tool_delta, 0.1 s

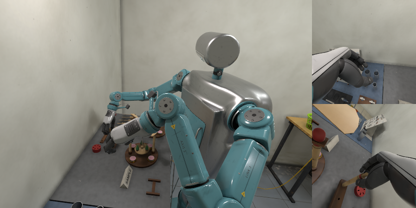R -245 622 832, 0 100 0, -34 0 -94, 22, tips 15 29 125, 22 66 126, 5 66 126. L -91 356 410, -25 88 40, 85 0 53, 31, tips 15 -23 125, 22 -69 125, 4 -70 125. Base. Camera 784, 3 44 90, 100 -7 0

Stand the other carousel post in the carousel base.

R500500500500500500490t500506499i500494499m500494499 L500500500500500500501t500501500i500499500 B500500500
